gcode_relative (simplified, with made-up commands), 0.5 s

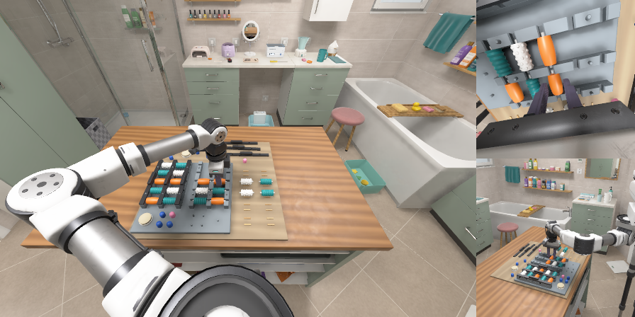R 688 -8 59, 0 0 -100, 99 -16 0, 31. Base. Camera 251 -13 590, 71 -11 -70, -16 -99 0

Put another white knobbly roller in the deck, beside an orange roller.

G91 G1 X-34.5 Y-59.4 Z28.0 A0.0 B0.0 C0.6 S35.7
